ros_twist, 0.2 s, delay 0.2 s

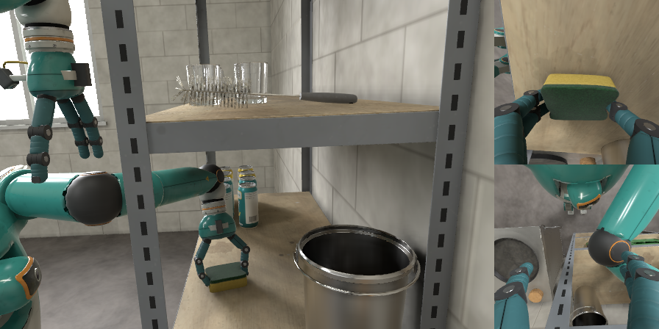R 303 -25 371, 0 0 -100, 0 100 0, 126, tips 0 -75 146, 12 74 147, -12 74 147. L 500 222 25, 12 -30 -95, 97 25 4, 76, tips 0 49 146, 12 -44 147, -12 -44 147. Camera 558 -506 461, 1 97 -22, 100 -2 -4

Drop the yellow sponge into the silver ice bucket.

right_twist: {linear: {x: 0.000, y: 0.000, z: 0.000}, angular: {x: 0.00, y: 0.00, z: 0.00}}
right_gripper: {position: 0.126}
right_thumb: {thumb_x: 0.000, thumb_y: 0.000, thumb_z: 0.000}
right_index: {index_x: 0.000, index_y: 0.000, index_z: 0.000}
right_middle: {middle_x: 0.000, middle_y: 0.000, middle_z: 0.000}
left_twist: {linear: {x: 0.228, y: 0.084, z: 0.051}, angular: {x: 0.49, y: -0.54, z: 0.29}}
left_gripper: {position: 0.061}
left_thumb: {thumb_x: 0.000, thumb_y: 0.000, thumb_z: 0.000}
left_index: {index_x: 0.000, index_y: 0.000, index_z: 0.000}
left_middle: {middle_x: 0.000, middle_y: 0.000, middle_z: 0.000}
